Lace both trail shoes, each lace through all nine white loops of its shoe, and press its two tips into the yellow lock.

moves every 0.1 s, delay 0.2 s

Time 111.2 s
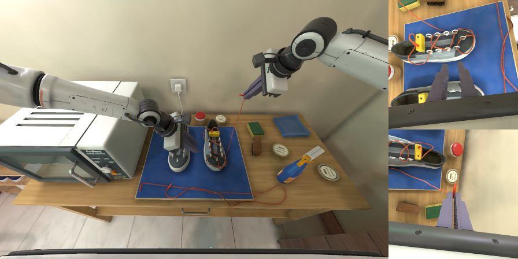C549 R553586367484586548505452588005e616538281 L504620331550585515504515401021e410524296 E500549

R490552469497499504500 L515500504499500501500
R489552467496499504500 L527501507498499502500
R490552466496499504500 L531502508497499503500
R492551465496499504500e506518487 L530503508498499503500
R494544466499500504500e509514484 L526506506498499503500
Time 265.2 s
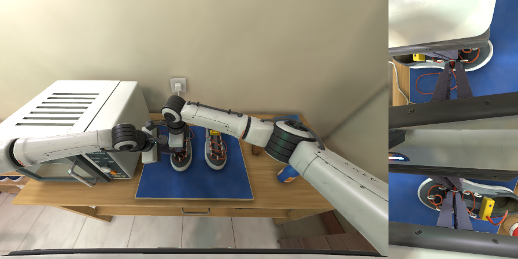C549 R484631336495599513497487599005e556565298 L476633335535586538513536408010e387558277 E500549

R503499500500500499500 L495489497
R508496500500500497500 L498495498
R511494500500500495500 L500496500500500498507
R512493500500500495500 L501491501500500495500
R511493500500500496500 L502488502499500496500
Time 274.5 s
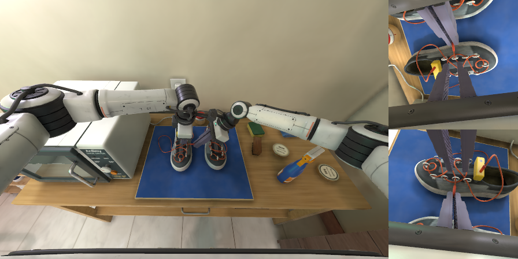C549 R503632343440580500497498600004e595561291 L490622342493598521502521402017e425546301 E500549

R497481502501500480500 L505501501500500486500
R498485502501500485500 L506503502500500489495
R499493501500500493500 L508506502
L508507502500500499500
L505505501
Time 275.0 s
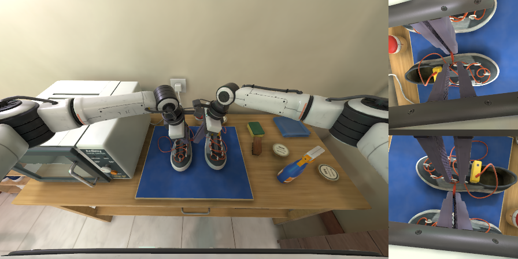C549 R503624344464593501497498600004e586548298 L493622343518596521507520402017e414550297 E500549

L502502501
hold
hold
L500500499500500500487
hold
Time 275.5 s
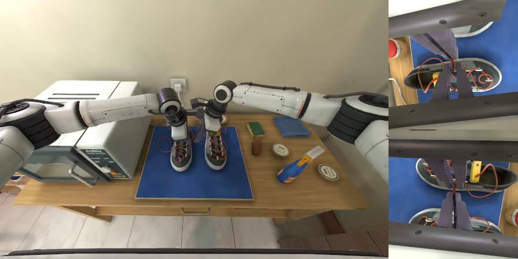C549 R503624344465594500497499600004e585548299 L496624343519596521507520402012e415551297 E500549

L499500500
R500500500
hold
hold
R501500500500500500510
R501500500500500500508
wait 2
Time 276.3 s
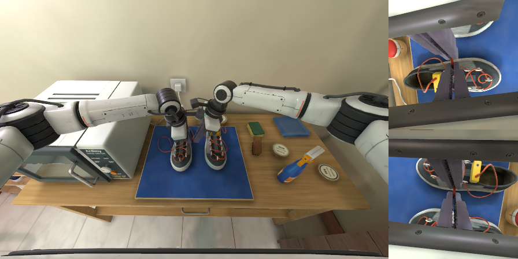C549 R503624343465594500497499600005e585548299 L496624343519596521507520402004e415552297 E500549

hold
hold
R503496500 L500499500
R510490500 L498497500
R513488497502500498509 L499486502
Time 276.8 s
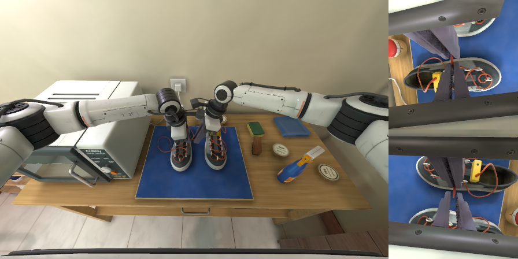C549 R503624343465594500497499600013e586548299 L495624343519596521507520402004e415551297 E500549

R509492491506502495500e511485498 L503467506
R504497491506502495500e507485499 L504454508502500500500
R502499495503501497500e502494500 L503450508505500500500e499473503
R500500499 L502450508508500499500
L501449509509500499500
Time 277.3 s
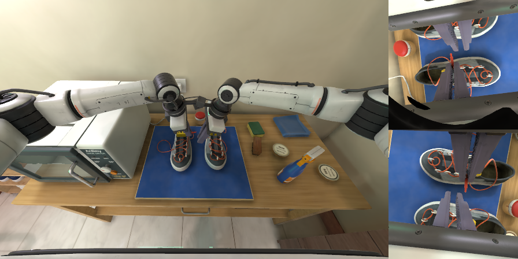C549 R508620341471595507499492600016e591542298 L496609346519595523507522403004e415542299 E500549

L500450509509500499500
L501450509508500499500
L502450509507500500500
L504450508506500500500
L504450508505499499500
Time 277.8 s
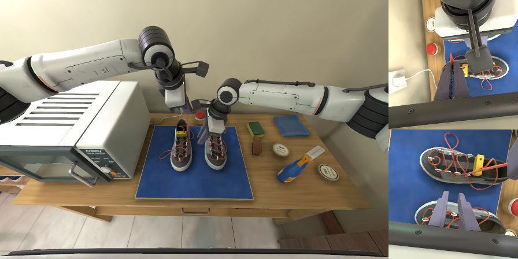C549 R508620340471596507499492600022e591542298 L496583350521590537508537407004e413532298 E500549

L504450508504499499500
L505451508504500500500
L505452508505500500500
L505456507505500500500
L503463506504500500500
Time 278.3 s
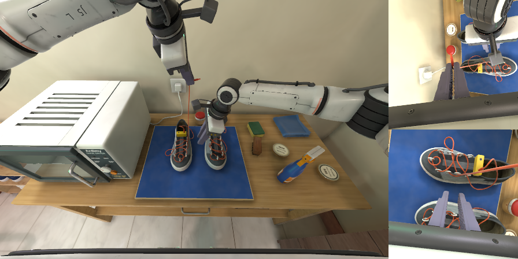C549 R508620340471596507499492600022e591542298 L499552355521586546509546411004e419516298 E500549

L503476504
L501490502
hold
hold
hold
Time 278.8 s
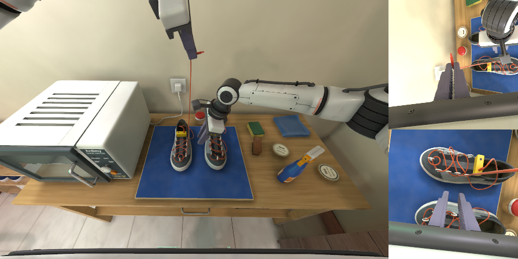C549 R508620340471596507499492600022e590542298 L500538357521584550509550414004e422511297 E500549

hold
hold
hold
hold
hold
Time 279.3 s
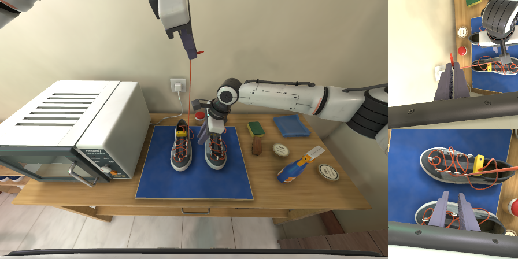C549 R508620340471596507499492600022e591542298 L500539357521584550509550414004e422511297 E500549

hold
hold
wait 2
L475506496497500502500
L450512491494500504500
L440513489492499505500
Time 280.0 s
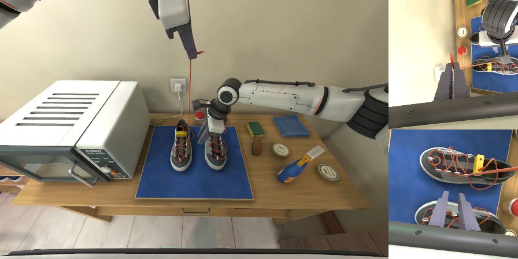C549 R507620340471595507499492600022e590542298 L496540357520585549508549413004e418511296 E500549

L441514489492499506500
R501500500 L444517488492500506500
L445522487492500505500
L452530486495499504500e465515480
L463540486499499502500e465520478
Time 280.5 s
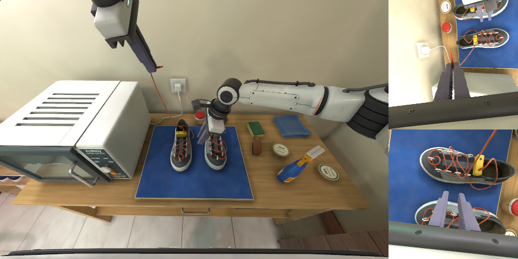C549 R508620340471595507499492600022e591542298 L464549350512592537504537407004e398517288 E500549

L478548490503500500500e468526478
L490555495506500498500e474529480
L498557499508500498500e482527484
L503556503508500498500
L506552514507500497500
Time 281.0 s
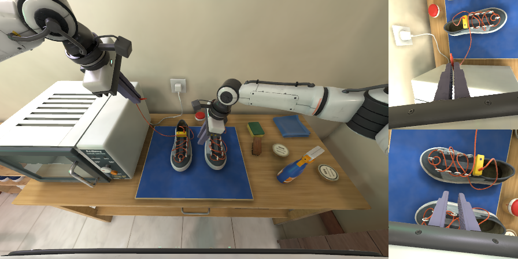C549 R508620340471596507499492600022e591542298 L453577346512589543505543410004e383531277 E500549

L507548525505500498500
L508542536503500499500
R498500501501500499495 L510536541500501499500
R486499504504503495500 L513537529491505498500
R473498507507506490500 L516540511483509497500
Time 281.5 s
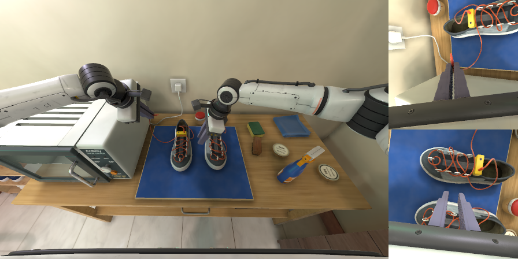C549 R507620341472596508499491600022e590542298 L457602360515586549506549413004e388543282 E500549

R468497509508507488500 L518542495477512495500
R470498508508506489500 L519542483474514494500
R474502506508506490500 L516539476476516492500
R479507504507505491500 L513535473479516491500
R483509503506504493500e465499500 L514525479485511493500
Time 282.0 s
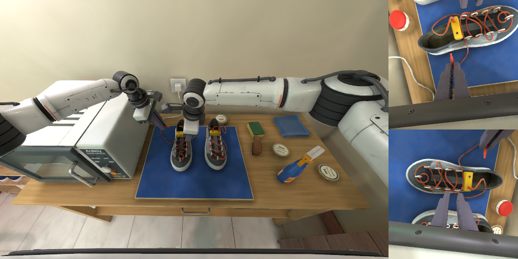C549 R493619344491597522506479597017e571538303 L466623358528595509489513401004e401550291 E500549

R488509501504503495500 L516515486492506497500
R494505501502502497500 L510507493498502499500
hold
L499500501500500500500
hold
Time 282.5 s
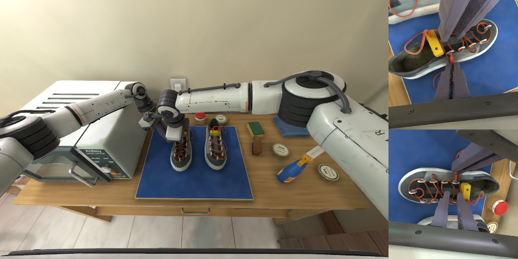C549 R487623345503595530510470595017e553538303 L472633350537592487475496403004e411558294 E500549

hold
hold
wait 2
R499501500500500500493 L502499499
R498503501 L504499498
R498504501 L505499498
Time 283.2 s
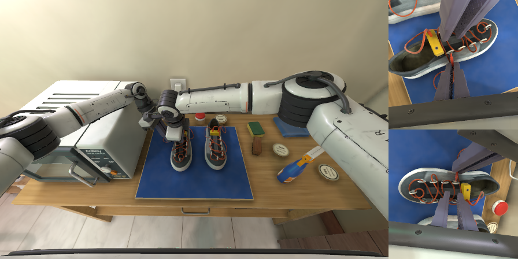C549 R487623345503596529510470595017e554539303 L472633350536592486475496403004e412558294 E500549

R498504502 L505498498
R497504502 L505497499
R497504501 L505498499
R498505502 L505498499
R498506503 L505498499
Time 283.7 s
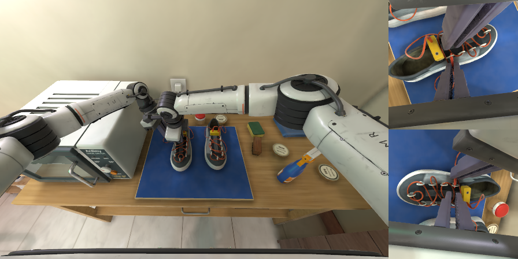C549 R485625346503596529510471595009e552540303 L475632349536592487475496403004e412557295 E500549

R497507502
R497507502
hold
R500501501
R500501501501499501491
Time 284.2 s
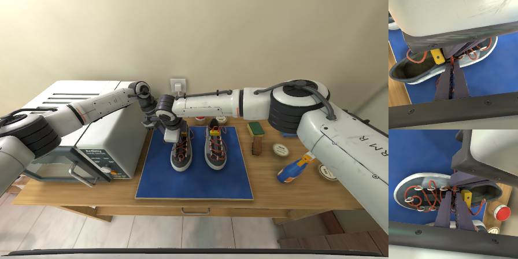C549 R484628347503596529510471595009e550542302 L476631349536592487475496403004e412557295 E500549

hold
R500501501500500500500
hold
hold
hold
